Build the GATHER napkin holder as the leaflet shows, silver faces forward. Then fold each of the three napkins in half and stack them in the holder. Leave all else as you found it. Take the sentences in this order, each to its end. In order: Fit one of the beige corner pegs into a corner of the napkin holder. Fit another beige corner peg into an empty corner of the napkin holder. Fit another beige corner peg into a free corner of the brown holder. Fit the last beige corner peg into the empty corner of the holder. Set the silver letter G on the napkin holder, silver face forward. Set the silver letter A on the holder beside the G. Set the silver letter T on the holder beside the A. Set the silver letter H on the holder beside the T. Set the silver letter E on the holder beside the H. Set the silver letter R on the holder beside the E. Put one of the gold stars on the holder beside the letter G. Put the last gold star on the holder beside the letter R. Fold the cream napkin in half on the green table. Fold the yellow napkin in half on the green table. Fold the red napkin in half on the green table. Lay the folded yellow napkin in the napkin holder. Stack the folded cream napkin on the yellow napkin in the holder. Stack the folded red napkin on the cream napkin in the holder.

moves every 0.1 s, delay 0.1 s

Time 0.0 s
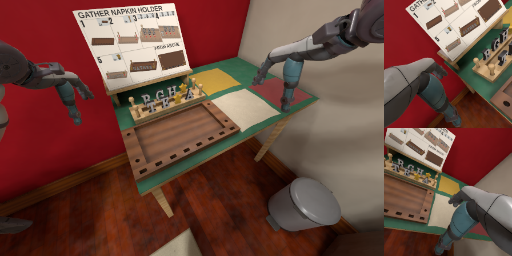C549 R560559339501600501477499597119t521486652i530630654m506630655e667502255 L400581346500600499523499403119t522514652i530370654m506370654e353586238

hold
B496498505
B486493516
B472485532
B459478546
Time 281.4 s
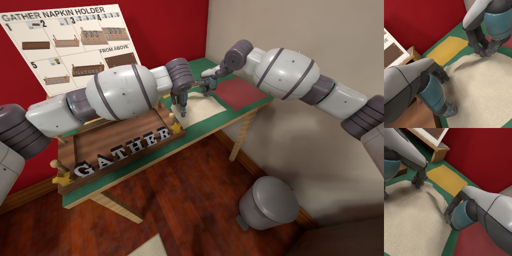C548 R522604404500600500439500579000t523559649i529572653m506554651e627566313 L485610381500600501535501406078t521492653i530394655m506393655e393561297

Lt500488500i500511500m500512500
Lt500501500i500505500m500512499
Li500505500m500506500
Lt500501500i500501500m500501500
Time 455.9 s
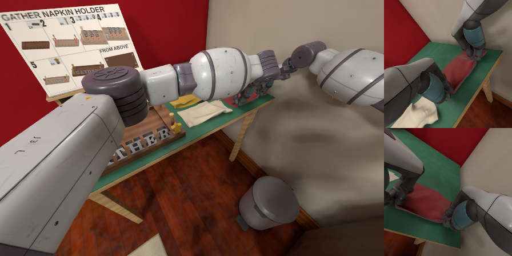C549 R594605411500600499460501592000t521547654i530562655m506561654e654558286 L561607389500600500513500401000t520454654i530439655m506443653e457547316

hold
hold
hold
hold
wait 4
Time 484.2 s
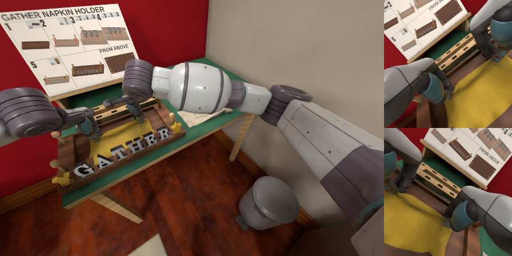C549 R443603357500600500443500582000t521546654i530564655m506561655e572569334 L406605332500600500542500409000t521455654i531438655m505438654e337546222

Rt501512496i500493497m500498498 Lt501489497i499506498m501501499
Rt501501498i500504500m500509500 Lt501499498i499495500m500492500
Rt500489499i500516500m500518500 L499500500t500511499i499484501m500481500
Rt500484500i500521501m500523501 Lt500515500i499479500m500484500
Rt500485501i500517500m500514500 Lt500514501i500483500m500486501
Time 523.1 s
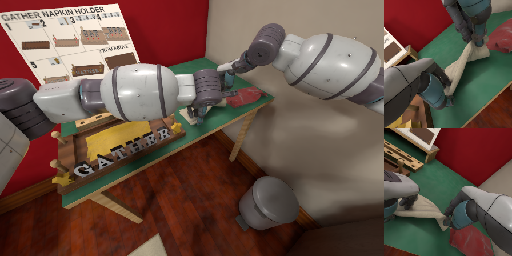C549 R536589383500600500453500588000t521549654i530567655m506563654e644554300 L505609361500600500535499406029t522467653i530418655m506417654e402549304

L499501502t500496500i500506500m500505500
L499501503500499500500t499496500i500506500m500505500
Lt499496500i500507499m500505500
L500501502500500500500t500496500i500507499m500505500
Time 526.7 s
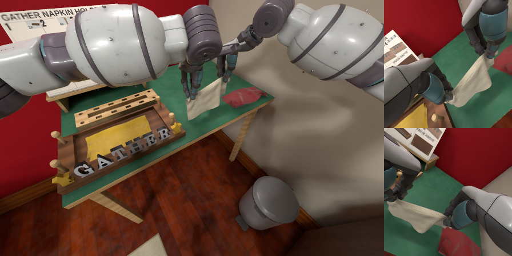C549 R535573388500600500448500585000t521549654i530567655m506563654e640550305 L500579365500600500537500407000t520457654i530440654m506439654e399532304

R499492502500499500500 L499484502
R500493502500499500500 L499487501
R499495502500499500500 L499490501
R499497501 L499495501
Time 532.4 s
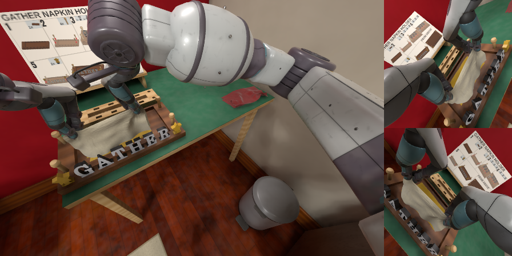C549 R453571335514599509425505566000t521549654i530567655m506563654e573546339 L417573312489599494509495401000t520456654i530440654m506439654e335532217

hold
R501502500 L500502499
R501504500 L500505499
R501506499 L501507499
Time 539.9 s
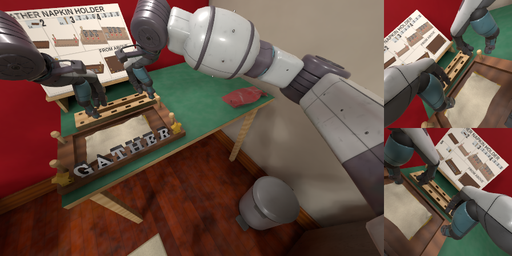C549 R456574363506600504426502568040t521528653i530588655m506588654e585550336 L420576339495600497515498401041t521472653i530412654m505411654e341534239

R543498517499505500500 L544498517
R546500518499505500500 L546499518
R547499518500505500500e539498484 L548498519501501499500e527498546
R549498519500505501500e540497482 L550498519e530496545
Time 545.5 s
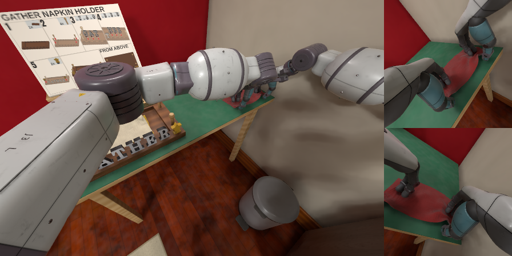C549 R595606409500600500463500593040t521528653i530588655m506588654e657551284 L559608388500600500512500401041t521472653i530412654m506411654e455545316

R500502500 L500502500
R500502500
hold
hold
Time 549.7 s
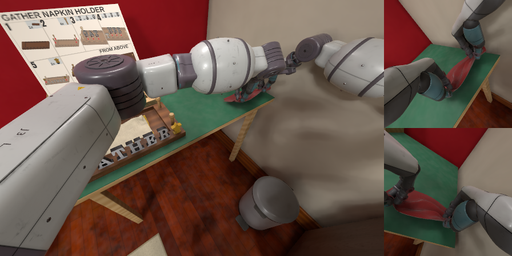C549 R595598411500600499460500592000t521546654i531564655m506565654e655549286 L561600388500600500513500401000t521449654i530431655m505431655e457541316

R496478504500498500500 L495477505
R496477505500498500500 L494477506
R495476505500498500500 L494477506500499501500e498485500
R493477504500498500500 L492478504e496485500
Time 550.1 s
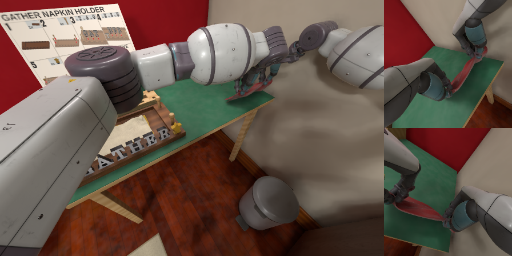C548 R594589413500600500458500591000t521546654i531564655m506564654e654548289 L559591390500600500514500401000t521449654i530431655m505431655e455537316

R492477502500498500500 L491478503500499500500e493486500
R490479501 L488479501
R487480500500498500500 L486480500
R486482499e495493508 L486482499500499500500
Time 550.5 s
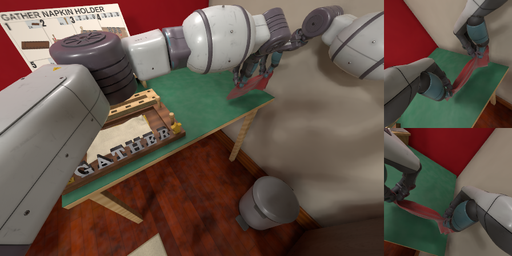C549 R591581414500600500456500590000t521545654i531564655m506564654e652546292 L556583391500600500515500401000t521449654i530431655m505431655e453531316

R486483498500498500500 L486484498
R488485498 L487485498
R488487498500498500500 L488487498
R490489499 L489488499
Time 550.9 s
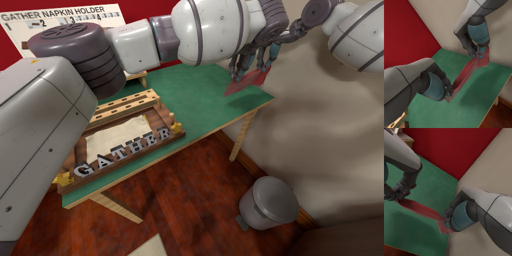C548 R585573413500600500453500589000t521545654i531564655m506564654e650544294 L550575390500600500516500401000t521449654i530431655m505431655e447528316

R491490499 L491490499499499501500
R492491499500499500500 L493492499e494487498
R494493499 L495494498e494485498
R497496499 L496495499e494490498
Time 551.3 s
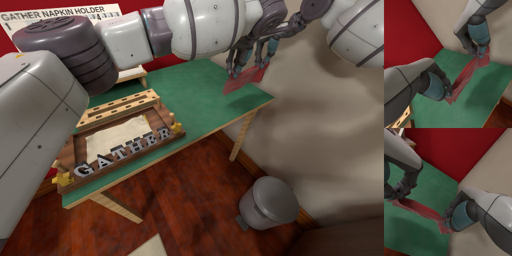C549 R581568413500600500452500588000t521546654i531564655m506564654e649544296 L546571390500600500517500401000t521449654i530431655m505431655e444525316

hold
hold
hold
hold
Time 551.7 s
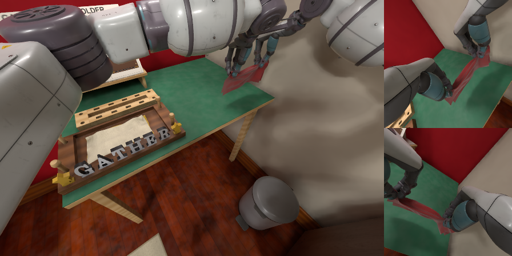C548 R580567413500600500452500588000t521545654i531564655m506564654e649543297 L545570390500600500517500401000t521449654i530431655m505431655e443523315

hold
hold
hold
R497496499 L496497498
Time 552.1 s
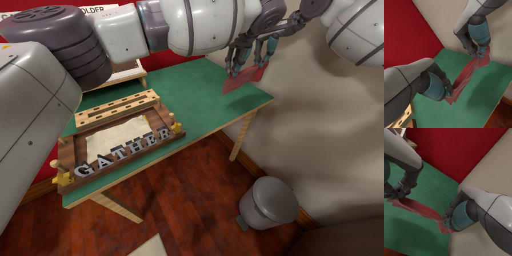C549 R580567413500600500452500588000t521545654i531564655m506564654e648543297 L545570390500600500517500401000t521449654i530431655m505431655e443523315

R493493497 L492493497
R489490495 L489490496
R487489494 L488489494
R486487494 L487487494
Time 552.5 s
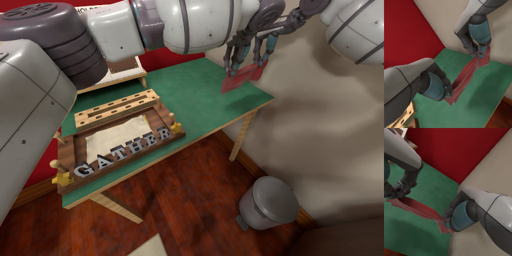C549 R578566412500600500452500588000t521545654i531564655m506564654e648543297 L542568389499600500517500401000t521448654i530431655m505431655e440522315

R485487494 L485486494
R483486493 L483486493500500500500e481492496
R481486491 L481486491e478492495
R479487489499499500500 L479487489e478492495
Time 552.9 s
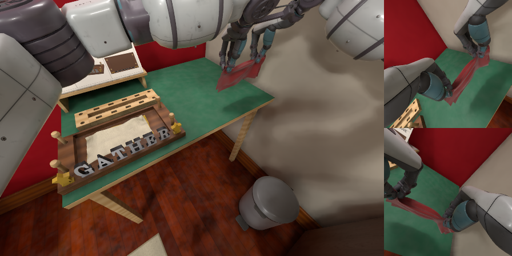C549 R571560409500600500452500588000t521545654i531564655m506564654e646542299 L536562386500600500517500401000t521448654i530431655m505431655e434519314

R477489488 L477489488e476493494
R475493486500499500500 L475492486
R473495485500499500500e496497504 L473494485
R471497483500498500500e496498504 L471498483
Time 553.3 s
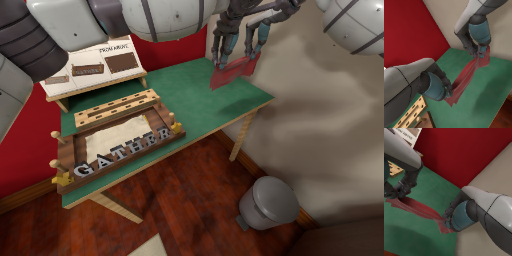C549 R562555404500600500451500587000t521545654i531564655m506564654e645541301 L527557381500600500517500401000t521448654i530431655m505431655e424516311

R470498482500498500500e495497506 L470499482
R469500480499498500500 L469501481499499500500
R469500480499498500500 L468499481
R467499480 L467498480e465500485
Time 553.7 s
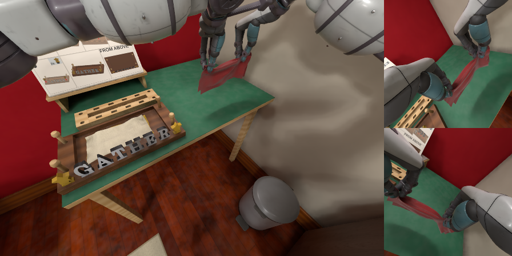C548 R551554398500600500449500586000t521546654i531564655m506564654e643540304 L516556375500600500517500401000t521448654i530431655m505431655e410517307

R466500479500498500500 L466499479e464499483
R465499478500498500500 L465500478e465499482
R465500478500498500500 L464500478
R464500478499498500500 L464500478
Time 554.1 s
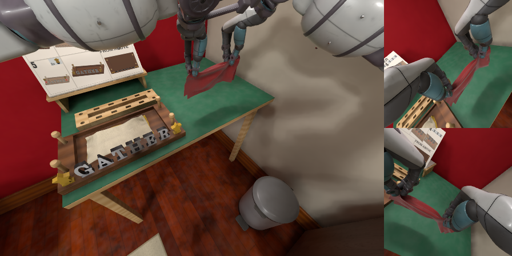C548 R536554388500600500447500585000t521546654i531564655m506564654e639540307 L500556365500600501517501402000t521448654i530431655m505431655e396517301

R464499478499498500500 L463500478
R463499477500498500500 L462500478e464502475
R463499477500498500500 L462499477e465499473
R462499477500498500500 L462499477e465501471
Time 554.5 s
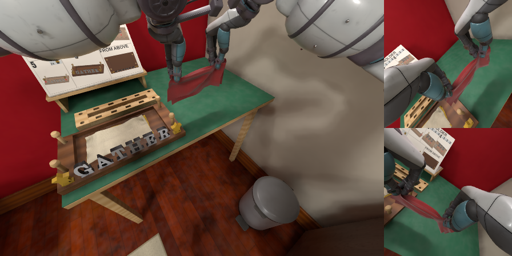C549 R521554378500600500444500583000t521546654i531564655m506564654e633541313 L485556356500600500518500402000t521448654i530431655m505431655e381519291

R462499477500498500500 L463500477e465505470
R463500477500498500500 L462500477e468504469
R463500477499497500500 L462500477499499500500e468504467
R463499477 L463499477e469503465
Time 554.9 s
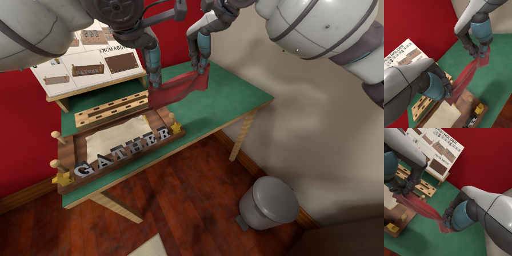C548 R505554369500600500442500582000t521546654i531564655m506564654e624541320 L469556346500600500518500402000t521448654i530431655m505431655e367521279

R463500477500498500500 L463500477e470503463
R464499478500498500500 L464499478
R465499478500498500500e472495515 L464499478
R465499478500498500500 L465500479
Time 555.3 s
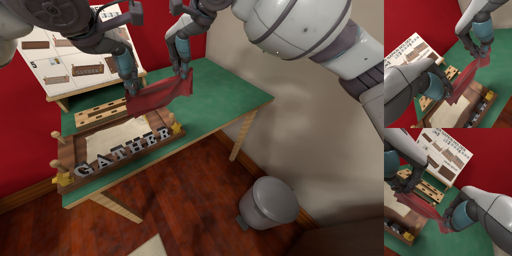C549 R492554361500600500440500580000t521546654i531564655m506564654e612540327 L456556338501600500518500402000t521448654i530431655m505431655e354522263

R466500479500498500500 L465500479
R467501479500498500500 L466500479
R468501479500498500500 L468501479500500500500e480504457
R469502479500498500500 L469502480e482501456
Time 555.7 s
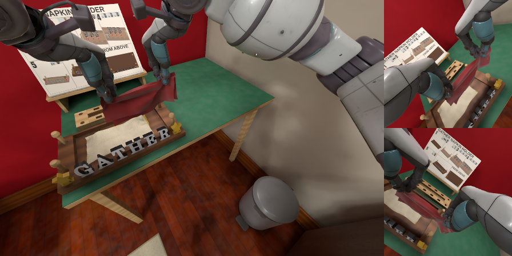C549 R475554351500600500438500578000t521545654i531564655m506564654e600539332 L440555328500600500518500402000t521448654i530431655m505431655e344525246

R471503480500498500500 L471503480
R473505481 L472505481
R475505482500499500500 L474506482
R477508483500499500500e477499506 L476508483500499500500
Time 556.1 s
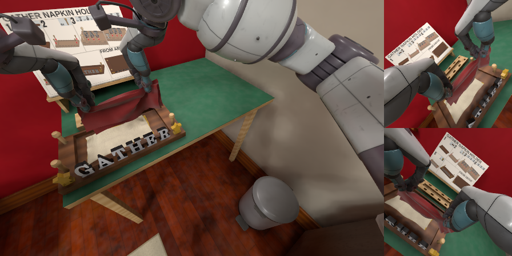C548 R463555343500600500436500577000t521546654i531564655m506564654e588539337 L427557319500600500518500402000t521448654i530431655m505431655e338527229

R479511484500498500500 L479511484
R484515486 L483516487
R489519490 L488519490
R494522494 L494521494
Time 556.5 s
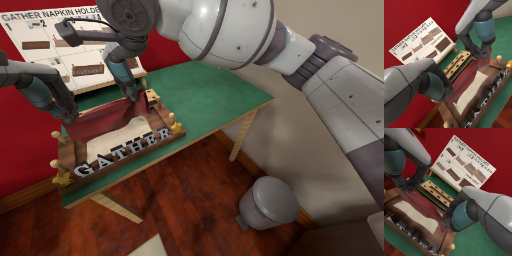C548 R455558337500600500434500575000t521546654i531564655m506564654e579540339 L419560314500600501519501402000t521448654i530431655m505431655e335530215

R498521497 L498521497
R501520499 L500520498
R502518499 L501518498
R501516499e505506499 L501516499
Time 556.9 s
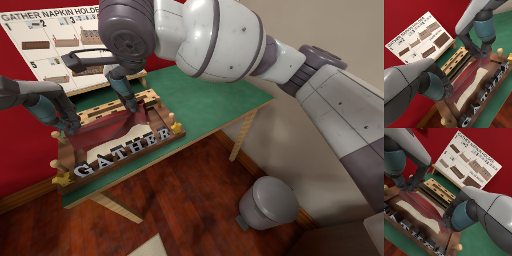C549 R453567334500600500434500575000t521546654i531564655m506564654e578545338 L417569311500600500519500402000t521448654i530431655m505431655e334533210

R501513499 L500513499e500502498
R500507499 L500508499e500499498
R500503499 Le499498497
hold
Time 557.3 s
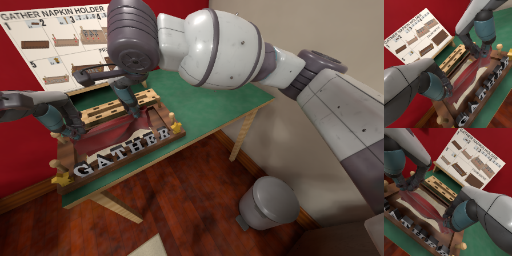C549 R453573333500600500434500575000t521545654i531564655m506564654e580547338 L417575310500600500519500402000t521448654i530431655m505431655e334533209

hold
hold
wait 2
R500502501 L499502500
R500504501 L499504501
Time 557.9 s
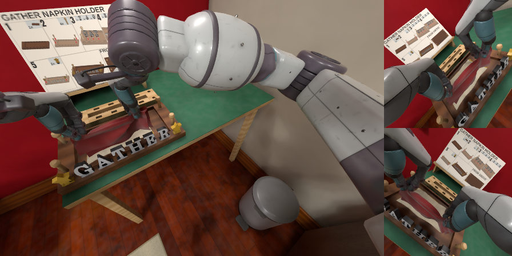C549 R453573334500600500434500575000t521546654i531564655m506564654e580547338 L417575310500600500519500402000t521448654i530431655m505431655e334533209

R500506501 L499507501
R500507501 L499508501
R500509502 L499508501
R500509502 L498508502
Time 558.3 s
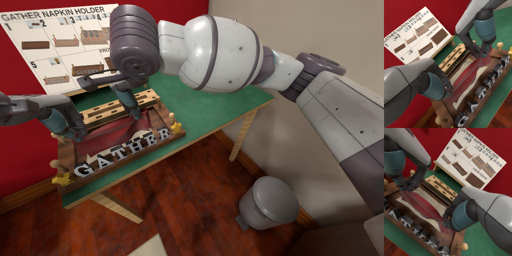C549 R453576334500600500434500575000t521545654i531564655m506564654e580549337 L417578311500600500519500402000t521448654i530431655m505431655e334534209

R499509504 L497509503
R497509505 L496510505
R496510507 L495510506
R495510508 L494510508
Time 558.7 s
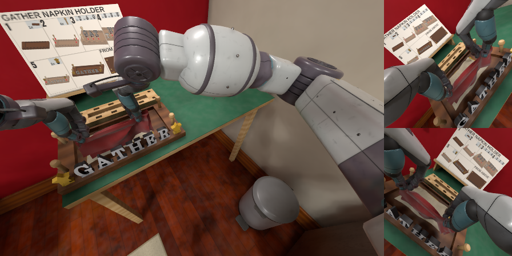C548 R452579335500600500434500575000t521546654i531564655m506564654e580551337 L416581312500600500519500402000t521448654i530431655m505431655e334535208

R495510508 L494510508
R494510509 L494510509
R494510509 L494510509
R494510510 L494509510500499500500
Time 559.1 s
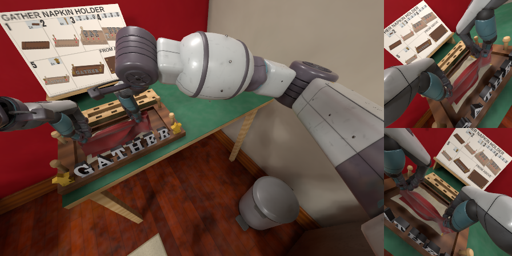C549 R450583339500600500434500575000t521546654i531564655m506564654e579554337 L414586315501600500519500402000t521448654i530431655m505431655e334537209

R494510510500499500500 L494510510
R494510510 L494511509
R494511509 L494511509
R495511509e499503500 L494510509500499501500
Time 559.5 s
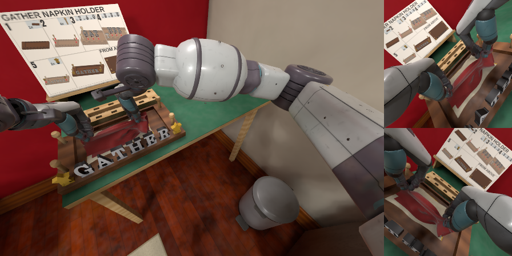C549 R447588343501600500434501575000t521546654i531564655m506564654e577556337 L411590319501600500520500402000t521448654i530431655m505431655e334539210

R495511508500499501500 L494511508e499500502
R495511508 L495512508
R495511507 L494510508
R495511507 L494510507500499500500
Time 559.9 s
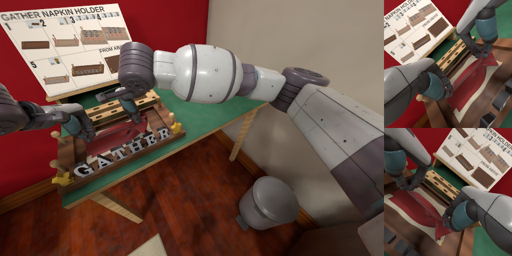C549 R445592346500600499433501574000t521546654i531564655m506564654e576558337 L409594323500600500521500402000t521448654i530431655m505431655e334539212

R496510507 L495509507
R496509507500499500500 L496509507
R497508506 L496508506
R497508505 L497508505
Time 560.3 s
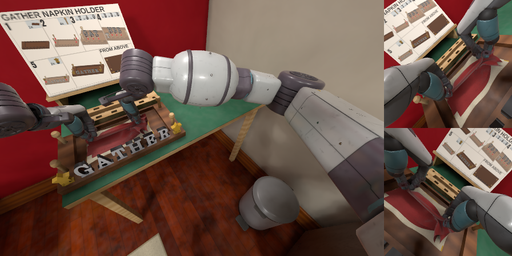C549 R444596349500600499433501574000t521546654i531564655m506564654e575560336 L407598326500600499521499402000t521448654i530431655m505431655e335540213

R497507504 L497507504
R498506504 L497506504
R498506504 L498505503500499500500
R499505503 L499505502
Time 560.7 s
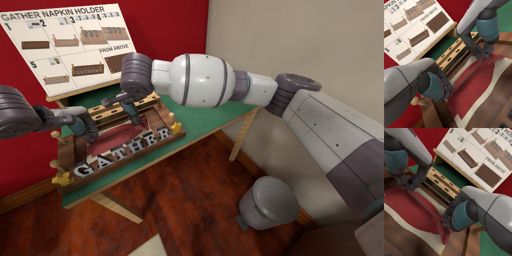C549 R442599351500600499432501574000t521546654i531564655m506564654e574562336 L406601328500600499522500402000t521448654i530431655m505431655e335542214

L499503501
hold
hold
R500500500
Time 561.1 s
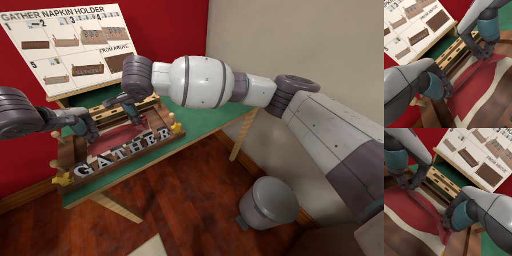C549 R442600352500600499432501574000t521546654i531564655m506564654e574562336 L405602328500600499522499403000t521448654i530431655m505431655e335542215

R500500501501500500500i499490496
R499500501t501509497i499496498m500502499 L499500501t501494497i500504498m500500498
R499499502t500497499i499509500m500512501 L499499502t500508499i500494499m500492499
R499499502t500488499i499517500m500517500 L498499502t500518500i500486500m500487500
R498498503t500485500i500518501m500515501 L498499503t500520500i500486500m500488500
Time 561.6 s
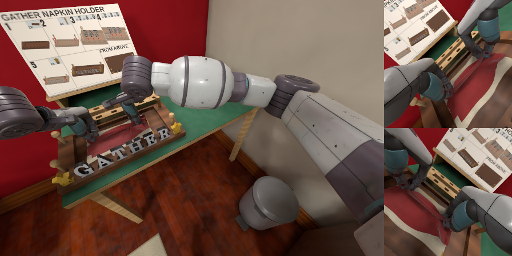C549 R441600352500600500432500574001t521547653i530566655m506569654e574562336 L405602329500600499522499403000t521449653i530430654m505428654e335542215

R498498503t500490500i500511499m500508500 L498498503t500512500i500492500m500493500
R498497503 L498498503
R498498503 L498498503
R498498503 L498497503
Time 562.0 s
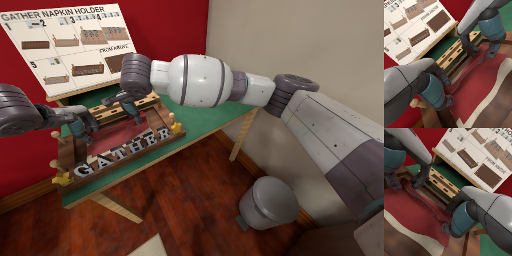C549 R441600354500600500432500574030t521533653i530583654m506583655e573562336 L404602330500600499522499403030t521467653i530417654m505417654e335542215

R498498503e499495501 L498497503
R498497503 L498497503
R497497503 L498497504501500500500
R497497504 L497497505
